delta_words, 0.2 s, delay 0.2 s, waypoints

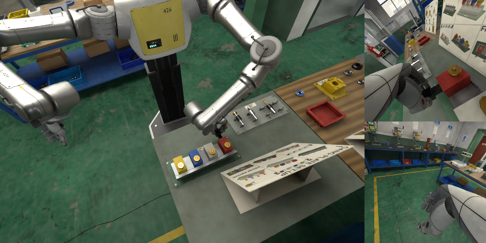R -507 552 301, -11 93 -36, -89 7 45, 33, tips 15 26 134, 26 75 135, 7 75 135, -11 43 71. L 112 801 452, 2 100 -5, -92 0 -40, 20, tips 16 -32 134, 26 -68 135, 7 -69 135, -11 -46 60. Base. Camera 880, -7 84 54, 100 9 0

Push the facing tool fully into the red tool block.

R right 0 open 1t499499500m500500500r500500500 L right 4 near 10 tipaway 0 close 14t500467486i497518493m499516493r500500501 B500500500
